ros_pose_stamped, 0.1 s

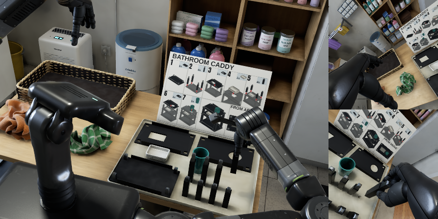R 503 -347 197, 0 0 -100, 100 -6 0, 3, tips 15 34 124, 15 61 125, 7 44 64, -10 40 57, -21 41 52. L 489 152 525, 0 0 -100, -100 0 0, 96, tips 15 12 123, 21 -106 124, 4 -106 125, -13 -107 122, -28 -104 102. Base. Camera -421 -273 996, 79 15 -59, 23 -97 6
right_pose: {position: {x: 0.5032, y: -0.3471, z: 0.1972}, orientation: {x: 0.727, y: 0.686, z: 0.001, w: 0.000}}
right_gripper: {position: 0.0032}
right_thumb: {thumb_x: 0.0153, thumb_y: 0.0343, thumb_z: 0.1236}
right_index: {index_x: 0.0154, index_y: 0.0611, index_z: 0.1252}
right_middle: {middle_x: 0.0066, middle_y: 0.0439, middle_z: 0.0640}
right_ring: {ring_x: -0.0101, ring_y: 0.0403, ring_z: 0.0572}
right_little: {little_x: -0.0214, little_y: 0.0407, little_z: 0.0518}
left_pose: {position: {x: 0.4895, y: 0.1516, z: 0.5246}, orientation: {x: -0.708, y: 0.707, z: -0.001, w: 0.001}}
left_gripper: {position: 0.0960}
left_thumb: {thumb_x: 0.0151, thumb_y: 0.0120, thumb_z: 0.1231}
left_index: {index_x: 0.0211, index_y: -0.1057, index_z: 0.1242}
left_middle: {middle_x: 0.0040, middle_y: -0.1062, middle_z: 0.1253}
left_ring: {ring_x: -0.0125, ring_y: -0.1069, ring_z: 0.1215}
left_little: {little_x: -0.0281, little_y: -0.1044, little_z: 0.1022}
base: {forward: 0.0000, left: 0.0000, turn_left: 0.000}

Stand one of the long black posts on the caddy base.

right_pose: {position: {x: 0.4973, y: -0.3322, z: 0.2436}, orientation: {x: 0.727, y: 0.687, z: 0.000, w: 0.000}}
right_gripper: {position: 0.0000}
right_thumb: {thumb_x: 0.0211, thumb_y: 0.0731, thumb_z: 0.1013}
right_index: {index_x: 0.0248, index_y: 0.0201, index_z: 0.1003}
right_middle: {middle_x: 0.0066, middle_y: 0.0449, middle_z: 0.0623}
right_ring: {ring_x: -0.0100, ring_y: 0.0422, ring_z: 0.0564}
right_little: {little_x: -0.0210, little_y: 0.0408, little_z: 0.0515}
left_pose: {position: {x: 0.4895, y: 0.1516, z: 0.5245}, orientation: {x: -0.708, y: 0.707, z: -0.001, w: 0.001}}
base: {forward: -0.0001, left: 0.0001, turn_left: 0.000}
